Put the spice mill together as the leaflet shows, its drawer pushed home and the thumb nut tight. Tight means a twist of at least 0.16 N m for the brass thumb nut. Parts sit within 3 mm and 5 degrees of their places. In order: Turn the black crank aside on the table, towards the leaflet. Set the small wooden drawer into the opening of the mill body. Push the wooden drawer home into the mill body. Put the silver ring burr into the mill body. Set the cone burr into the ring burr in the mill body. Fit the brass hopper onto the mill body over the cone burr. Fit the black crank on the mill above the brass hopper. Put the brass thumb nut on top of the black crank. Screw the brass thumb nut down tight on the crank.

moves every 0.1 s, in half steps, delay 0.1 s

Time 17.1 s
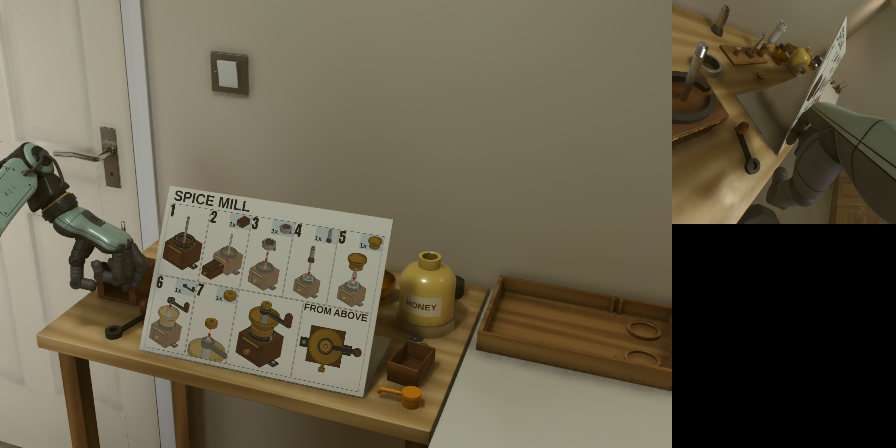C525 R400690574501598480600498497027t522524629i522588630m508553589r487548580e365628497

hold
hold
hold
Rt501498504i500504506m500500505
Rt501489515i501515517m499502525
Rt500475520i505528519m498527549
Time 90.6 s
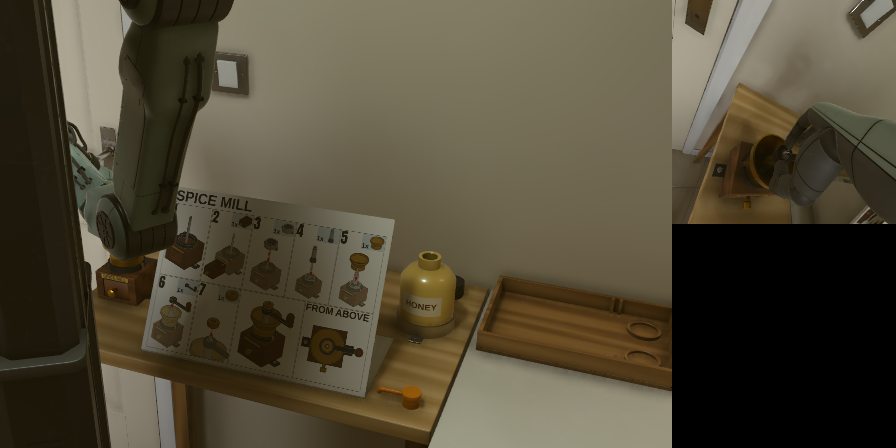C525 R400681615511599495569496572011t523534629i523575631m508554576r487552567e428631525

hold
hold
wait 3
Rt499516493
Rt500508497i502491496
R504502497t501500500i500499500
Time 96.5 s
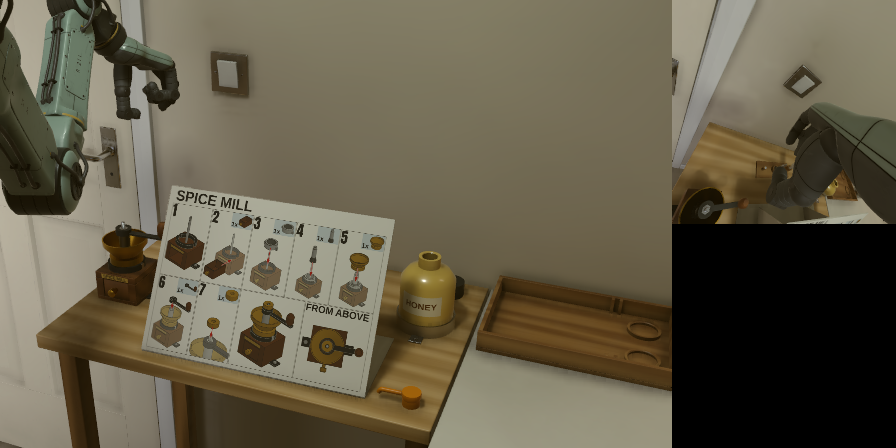C525 R415624626511599495567496574027t522524629i522588630m508553589r487548580e391620535

B455503442
B454503440
B453503440
B451503439
B450503437
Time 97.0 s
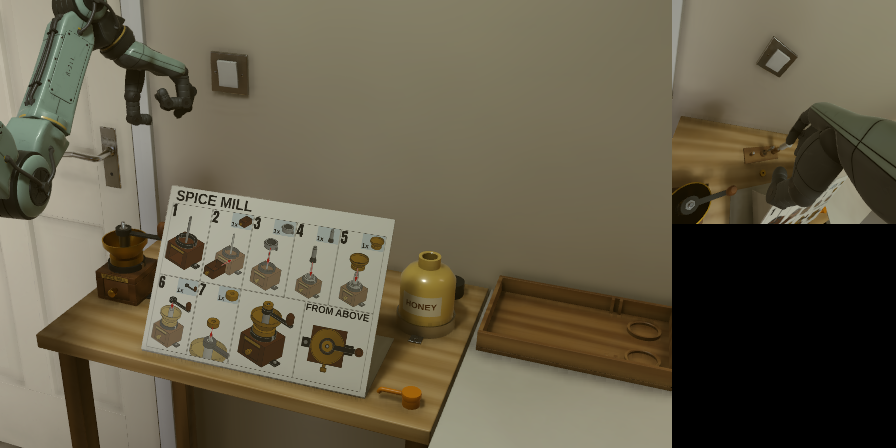C525 R423624616510599493582496558027t522524629i522588630m508553589r487548580e380620532

B448503435
B448504433
B447504431
B446504432
B445504432
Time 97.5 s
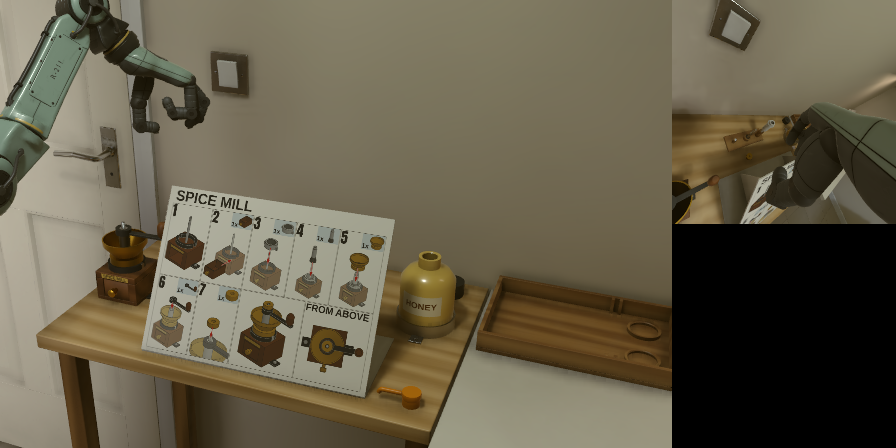C525 R429624602508599491594496535027t522524629i522588630m508553589r487548580e366620533

B445504431
B445504431
B445504430
B445504429
R503500499 B444504429
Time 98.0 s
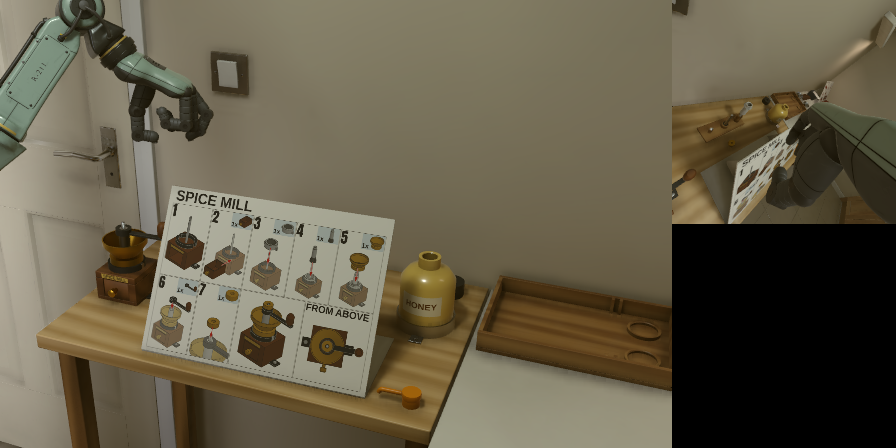C525 R431624587505599489600496508027t522524629i522588630m508553589r487548580e352620537

B445504430
B445504431
B446504431
B446504432
B447504433
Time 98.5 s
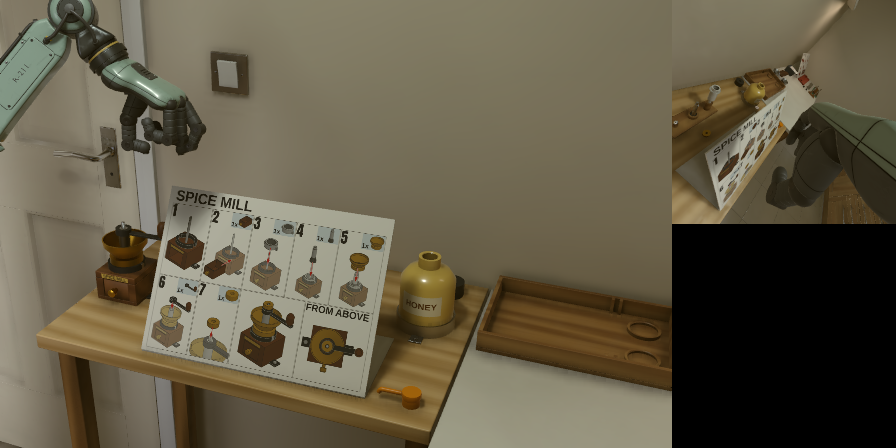C525 R429623571502599488598496481027t522524629i522588630m508553589r487548580e339620545

B448504434
B449504435
B450504438
B451504440
B452504442
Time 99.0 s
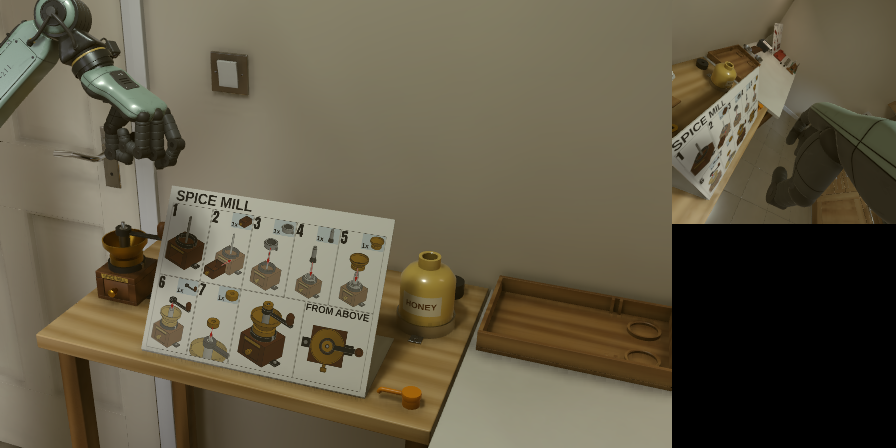C525 R423623557499599488590496456027t522524629i522588630m508553589r487548580e330620555

R500500502 B455503445
B456503448
B457503449
B459503452
B462502456
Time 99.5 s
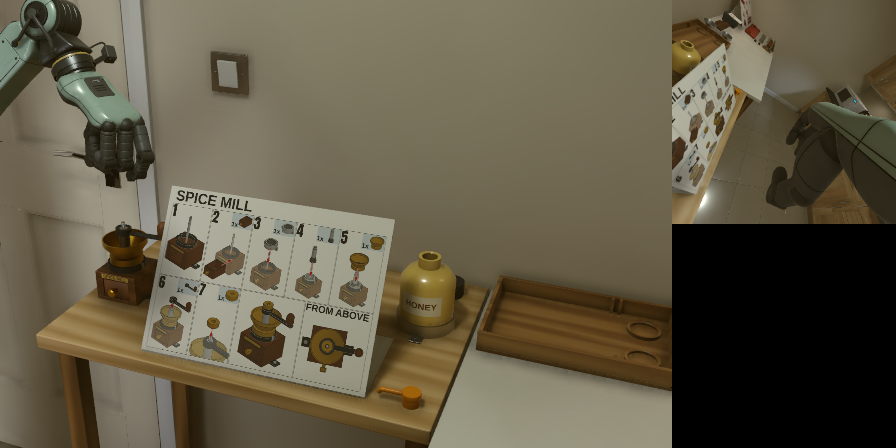C525 R416623546496599489577496437027t522524629i522588630m508553589r487548580e324620566

B464502459
B465502460
B467502463
B470501468
R501500502 B473501471
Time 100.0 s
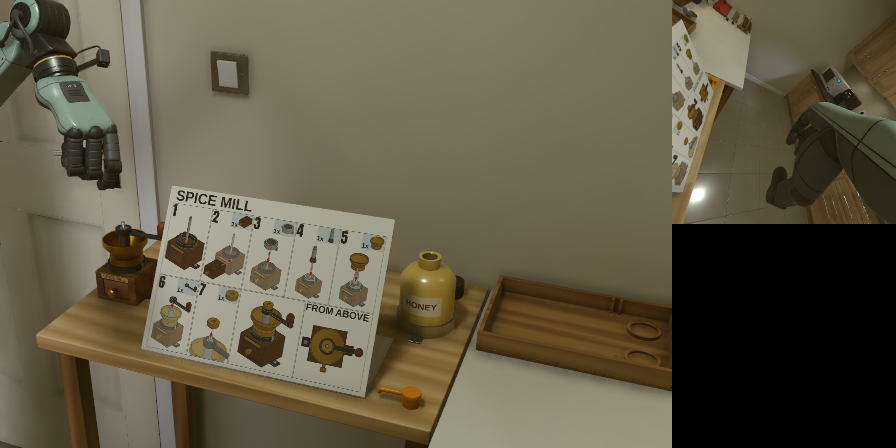C525 R408624539494599490564496424027t522524629i522588630m508553589r487548580e321620575

B475501472
B477501475
B479500479
B482500482
B484500483
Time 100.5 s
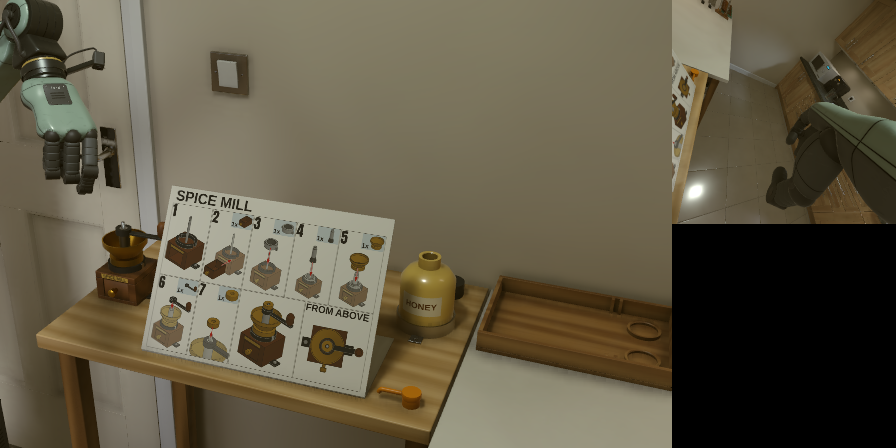C525 R403624536493599490555496416027t522524629i522588630m508553589r487548580e321620582

R500500500 B487500484
B490500487
B492500490
B495500492
hold
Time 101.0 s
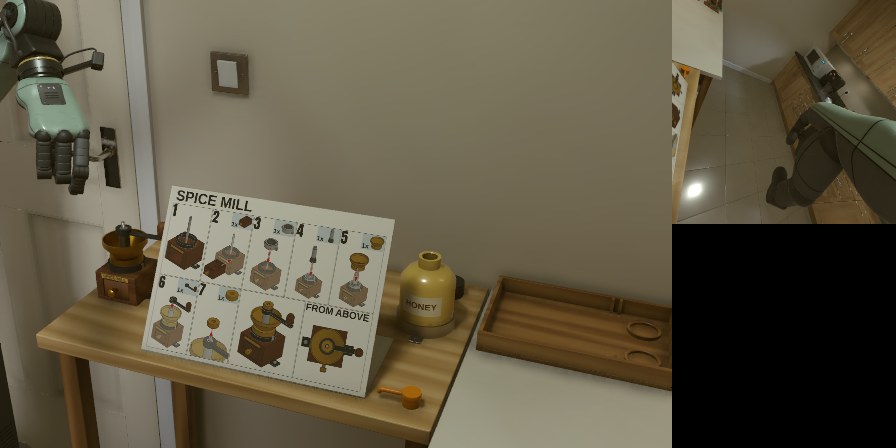C525 R400624536492599491550496414027t522524629i522588630m508553589r487548580e321620586

B499500500
B498500508
B496500520
R501500504 B495500531
B493500540
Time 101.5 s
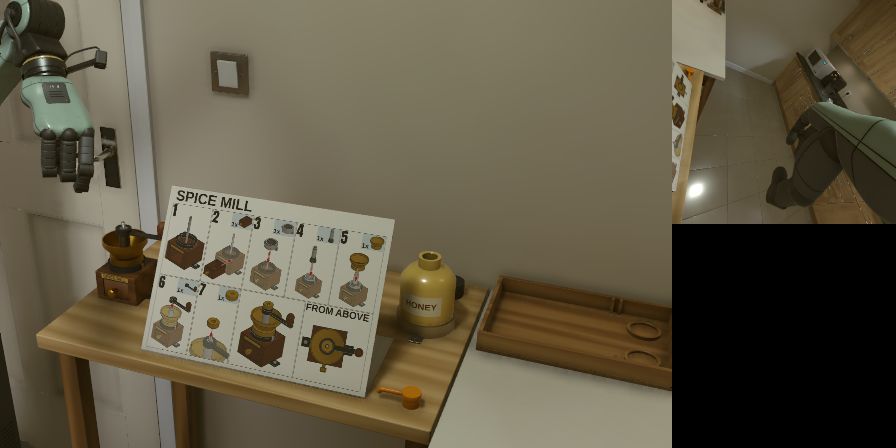C525 R403624540493599491552496415027t522524629i522588630m508553589r487548580e322620588

R502500506 B492500548
B491500555
B490499560
R500498500 B489499563
B489499565
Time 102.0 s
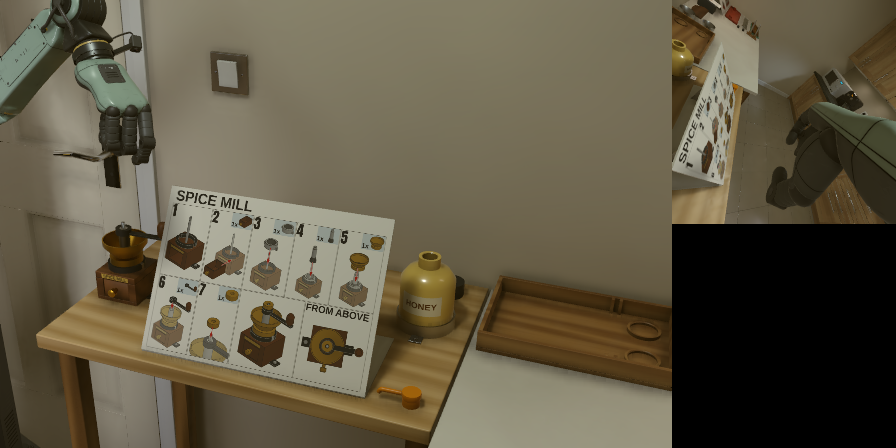C525 R417624570494599489567496426027t522524629i522588630m508553589r487548580e329620603

B489499566
B489499564
B489499560
B490499555
B491500549
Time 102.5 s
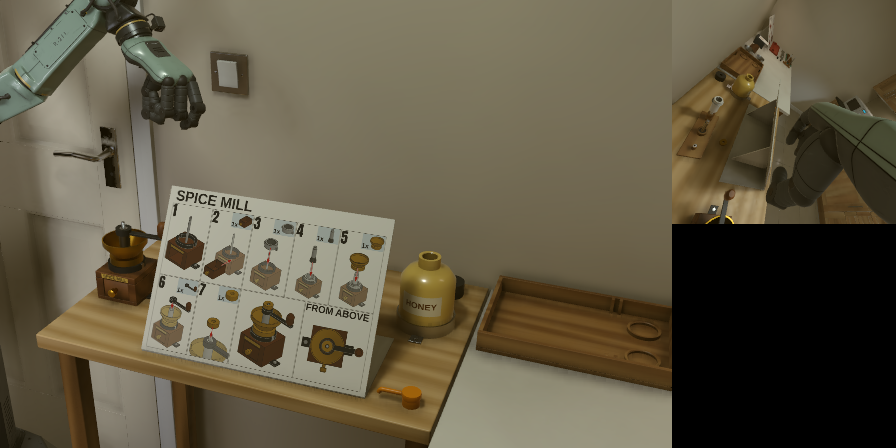C525 R427624613497599488583496444027t522524629i522588630m508553589r487548580e334620623

B493500542
R499500496 B494500533
B496500523
B497500513
R500500496
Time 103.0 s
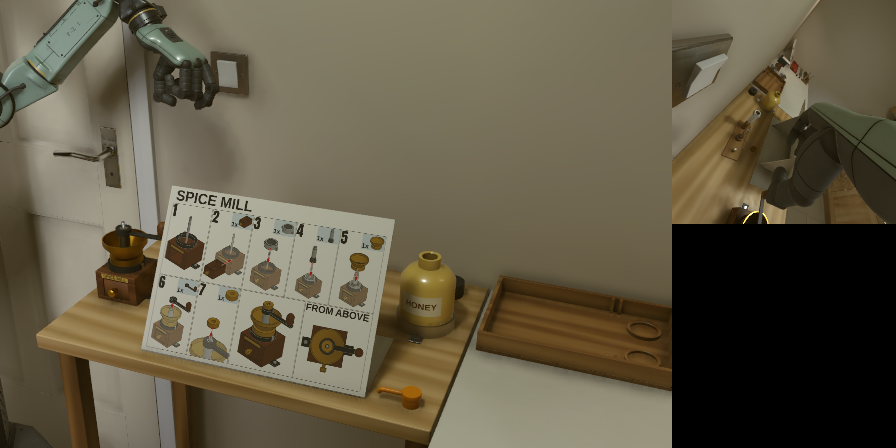C525 R428624639499599488590496456027t522524629i522588630m508553589r487548580e334620636

hold
hold
hold
hold
hold
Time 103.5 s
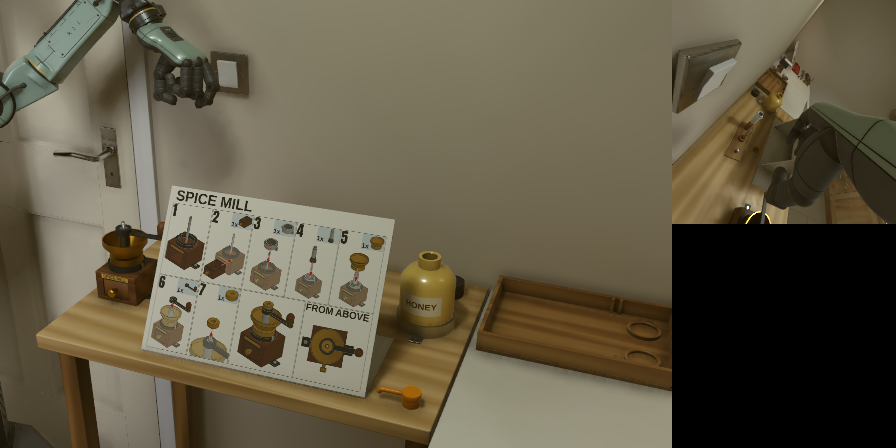C525 R428624640499599488590496457027t522524629i522588630m508553589r487548580e334620637

R500502500
R500512500e500512500
R500526500e500528500
R498540500e500540500
R500548500e496546498
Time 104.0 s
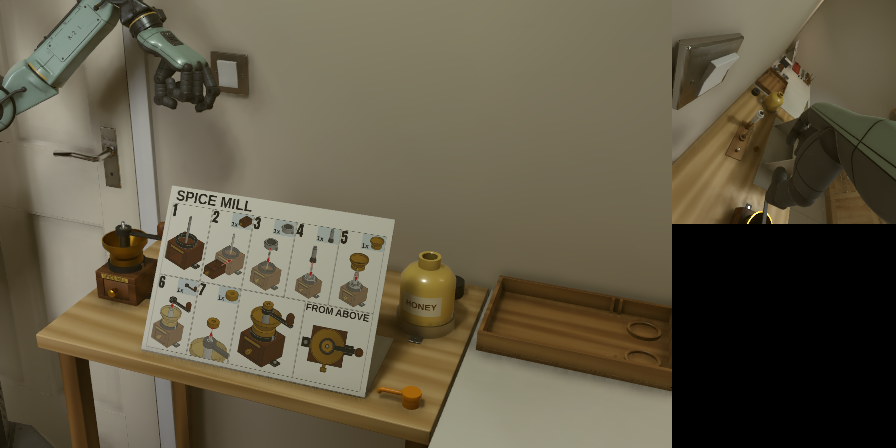C525 R428627640499599488590496457027t522524629i522588630m508553589r487548580e334623637

R500550500e496546498
R500548500e498544498
R500542500e500542500
R498540500e500542500
R498540500e500542500
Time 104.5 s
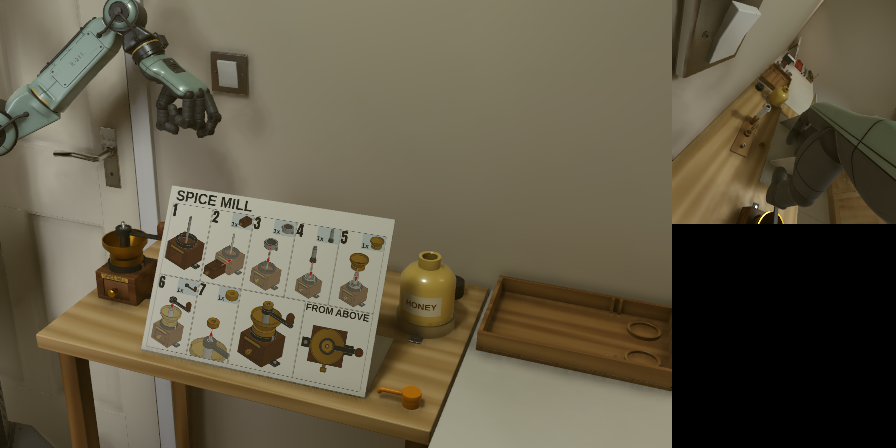C525 R428640640499599488590496457027t522524629i522588630m508553589r487548580e333635636

R500540500e500542500
R500538500e502540500
R500532500e504538502
R500518500e506526501
hold
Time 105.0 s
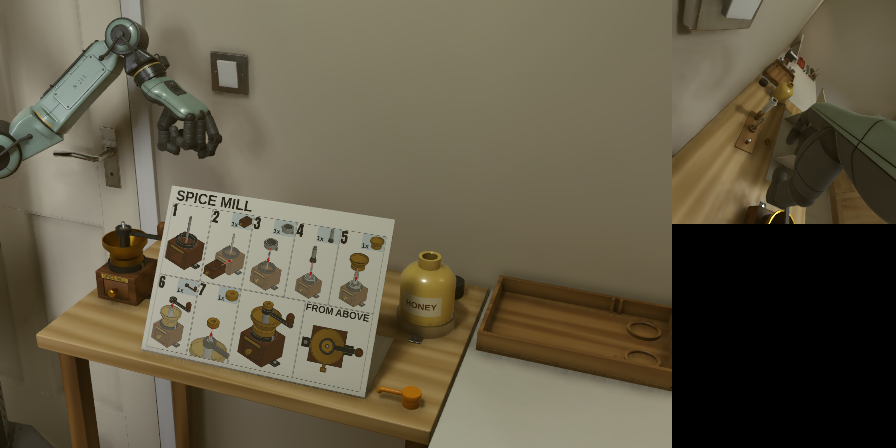C525 R428651640499599488590496457027t522524629i522588630m508553589r487548580e333646637

hold
hold
hold
hold
R509492491500494500500t500499500i500501500
